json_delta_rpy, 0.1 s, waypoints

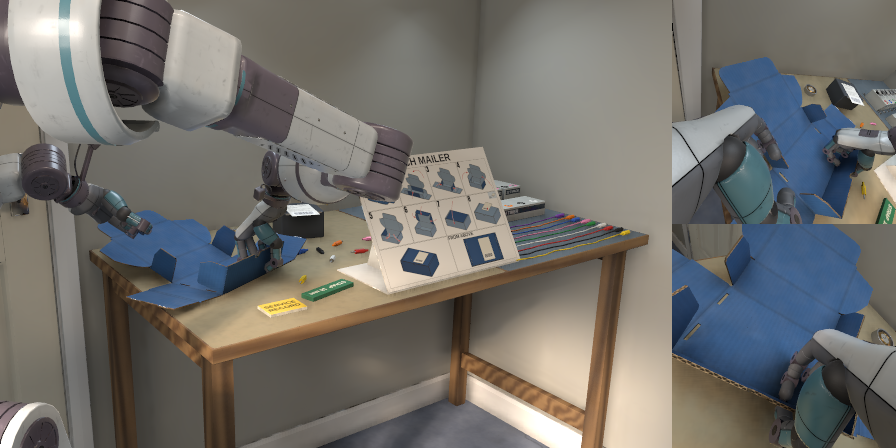R 743 -206 4, -13 -26 -96, 43 85 -29, 0, tips 25 37 134, 30 59 131, 8 56 79. L 582 -2 135, 14 -81 -57, -85 -39 35, 27, tips 24 -26 133, 25 -91 135, 8 -54 93. Base. Camera -805 -580 557, 96 13 -26, 14 -99 1

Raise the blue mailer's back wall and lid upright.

{"right": {"position": {"x": -3.4, "y": -3.1, "z": -10.4}, "rotation": {"roll": -0.8, "pitch": 0.6, "yaw": 0.1}, "thumb": {"thumb_x": 0.7, "thumb_y": 11.1, "thumb_z": -5.6}, "index": {"index_x": -0.1, "index_y": -5.6, "index_z": -1.5}, "middle": {"middle_x": 0.0, "middle_y": 0.1, "middle_z": 0.0}}, "left": {"position": {"x": -4.0, "y": 23.5, "z": 8.8}, "rotation": {"roll": 0.3, "pitch": 5.6, "yaw": 10.5}, "grip": 0.23, "thumb": {"thumb_x": 0.1, "thumb_y": 0.8, "thumb_z": -0.1}, "index": {"index_x": -0.3, "index_y": 0.9, "index_z": 0.0}, "middle": {"middle_x": -0.2, "middle_y": -0.4, "middle_z": -0.5}}}
